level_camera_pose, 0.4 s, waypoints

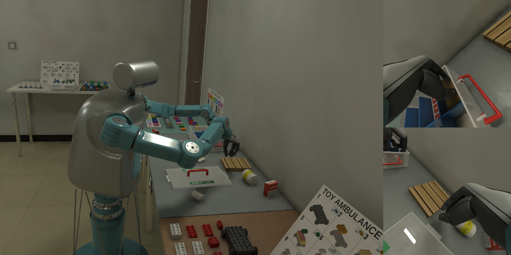R 231 590 1460, -9 98 17, 88 0 47, 8, tips 15 35 124, 21 58 126, 4 59 125. L 221 643 1787, 0 100 0, -98 0 -22, 12, tips 15 -28 125, 15 -66 126, 6 -43 74. Base. Camera 1482, 2 30 95, 100 -7 0
R558647615491598517588500547008t500500500i500500500m500500500 L555661697500600500402500478012t500500500i500500500m500500500 B500500500

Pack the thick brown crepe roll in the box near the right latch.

L556657697
